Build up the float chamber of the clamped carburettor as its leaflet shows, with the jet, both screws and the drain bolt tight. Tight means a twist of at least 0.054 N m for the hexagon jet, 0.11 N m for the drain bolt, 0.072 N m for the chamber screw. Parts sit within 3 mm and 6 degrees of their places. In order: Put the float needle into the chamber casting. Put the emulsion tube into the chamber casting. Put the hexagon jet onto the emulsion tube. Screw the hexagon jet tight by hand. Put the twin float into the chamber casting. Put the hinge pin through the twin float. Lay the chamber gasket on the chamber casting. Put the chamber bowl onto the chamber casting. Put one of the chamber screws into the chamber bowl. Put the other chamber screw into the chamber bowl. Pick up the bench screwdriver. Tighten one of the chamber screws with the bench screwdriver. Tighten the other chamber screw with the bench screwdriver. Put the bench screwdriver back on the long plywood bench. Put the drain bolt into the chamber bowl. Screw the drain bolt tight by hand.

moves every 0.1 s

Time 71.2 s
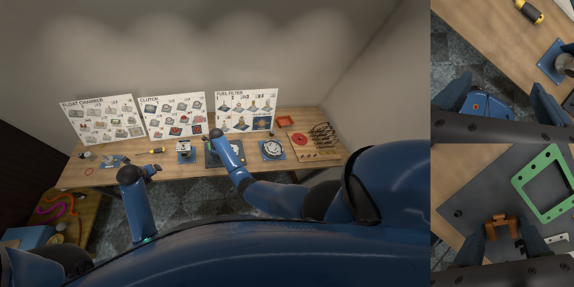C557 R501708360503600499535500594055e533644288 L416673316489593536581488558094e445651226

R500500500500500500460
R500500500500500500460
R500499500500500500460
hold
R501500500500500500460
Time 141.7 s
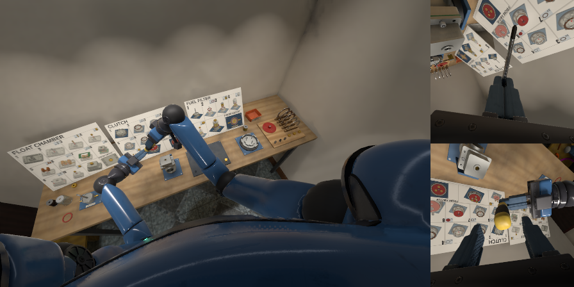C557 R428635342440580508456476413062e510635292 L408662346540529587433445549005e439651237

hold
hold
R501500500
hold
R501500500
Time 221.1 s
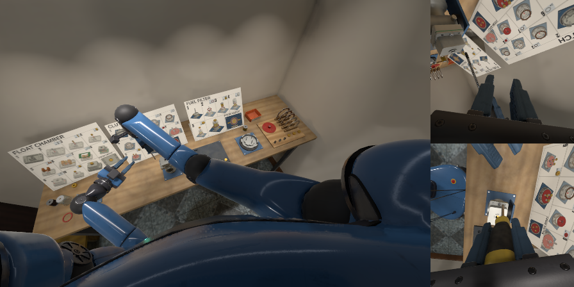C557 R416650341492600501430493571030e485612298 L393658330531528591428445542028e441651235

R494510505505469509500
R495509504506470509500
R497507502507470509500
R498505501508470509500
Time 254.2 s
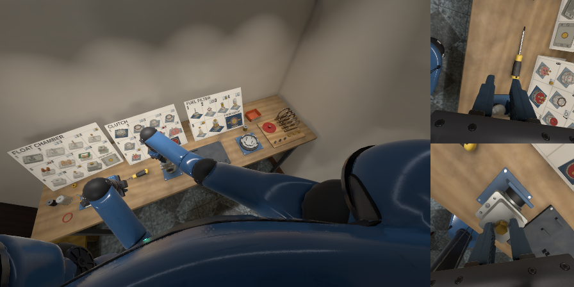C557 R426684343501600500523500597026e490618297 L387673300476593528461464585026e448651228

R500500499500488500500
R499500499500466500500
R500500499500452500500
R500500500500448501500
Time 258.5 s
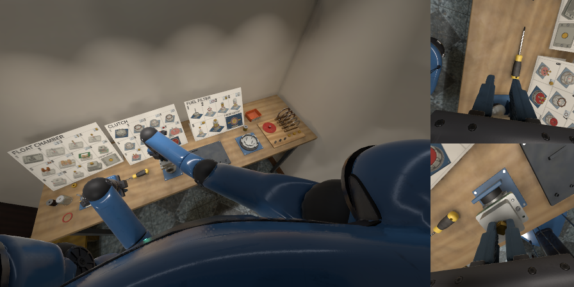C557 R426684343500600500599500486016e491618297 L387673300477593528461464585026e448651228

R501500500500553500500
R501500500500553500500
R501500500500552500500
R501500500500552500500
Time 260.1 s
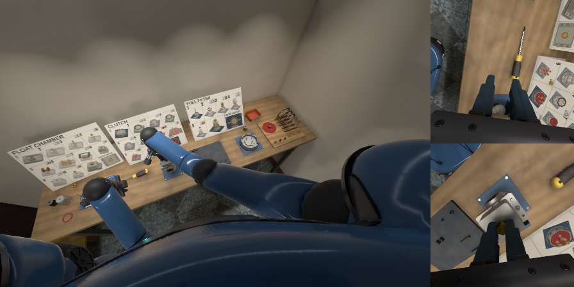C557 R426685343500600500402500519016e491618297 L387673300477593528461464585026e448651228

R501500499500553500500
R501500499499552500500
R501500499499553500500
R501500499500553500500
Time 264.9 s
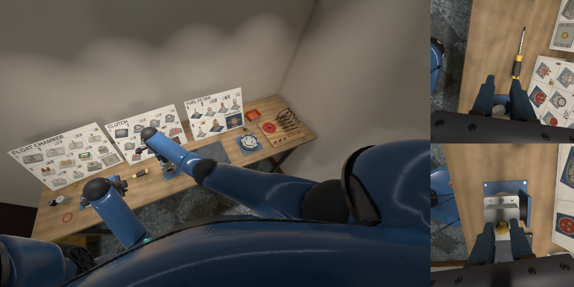C557 R426685343500600499452500588026e491618297 L387673300476593528461464585026e448651228

R499500499
hold
hold
hold
R502489499501500500500
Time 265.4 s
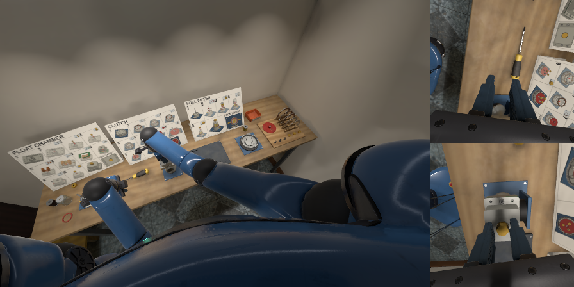C557 R426685343500600499452500588026e491618297 L387673300476593528461464585026e448651228

R504481497502500502507
R510483493504500505500
R517490488506500508500
R521492485507500510514
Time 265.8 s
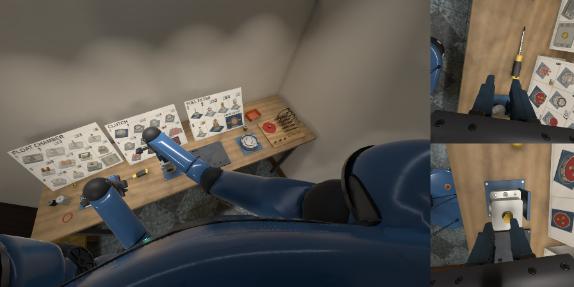C557 R430678340493600505452492587028e499629291 L387673300477593528461464585026e448651228

R525492482508500512500
R527492481509500513507
R527492481510500514500
R526492481510499514507
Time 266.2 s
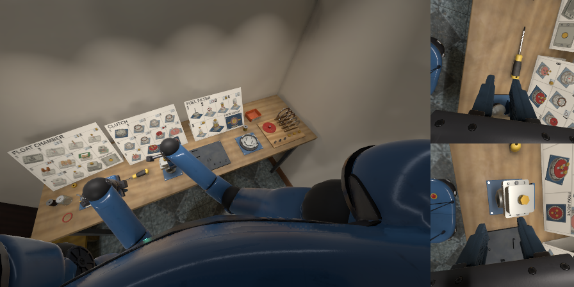C557 R441674333473594519456470585048e518644277 L387673300477593528461464585026e448651228

R527492480509499513500
R527491481509500513507
R527491481510500514500
R526491481509500513506
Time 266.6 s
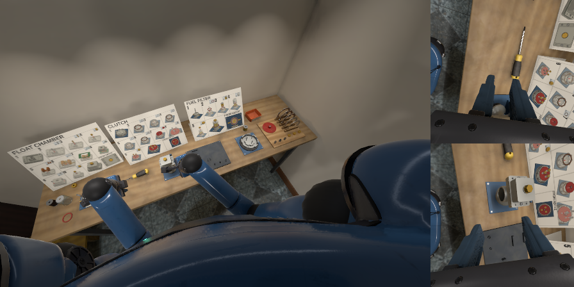C557 R453670324455584532463450579062e539651262 L387673300477593528461464585026e448651228

R524491483508500512500
R519492486507500510500
R514495490505500507500
R508497494503500504500
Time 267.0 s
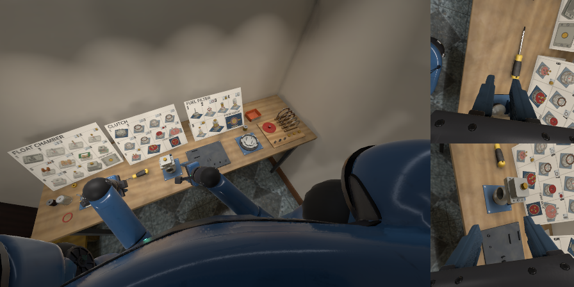C557 R461667318444572540471438573068e555651251 L386673300476593528461464585026e447651228

R503499498
R500500500500500501503
hold
hold
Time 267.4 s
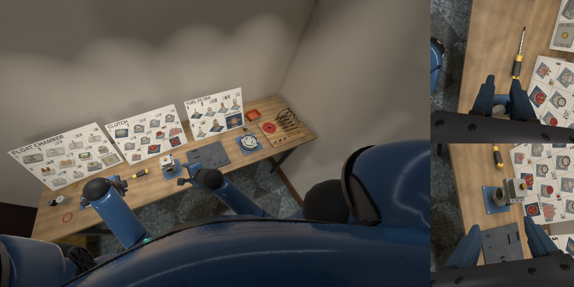C557 R462667317442571540473436572068e558650249 L387673300477593528461464585026e448651228

hold
hold
hold
hold
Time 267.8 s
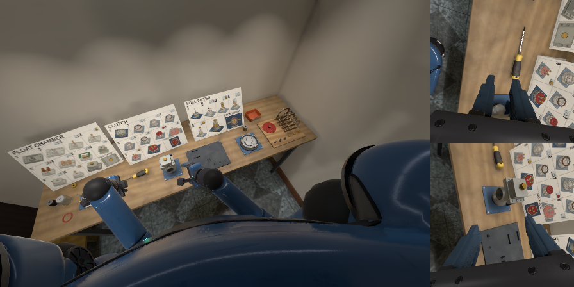C557 R462667317442571540473436572071e557650249 L387673300476593528461464585026e448651228

hold
hold
hold
hold
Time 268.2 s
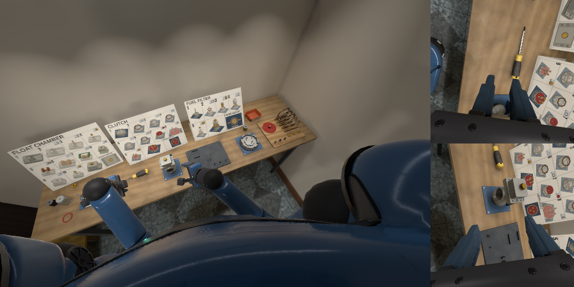C557 R462667317442571540473436572071e557650249 L387673300476593528461464585026e448651228

hold
hold
hold
hold
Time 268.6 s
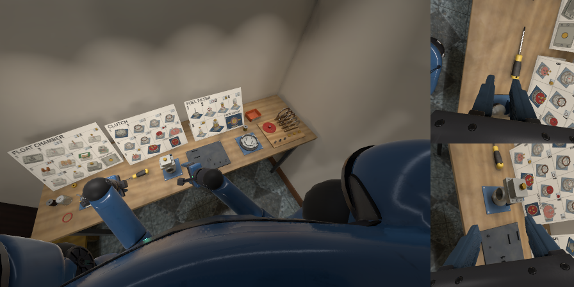C557 R462667317442571540473436572071e557650249 L387673300476593528461464585026e448651228

done
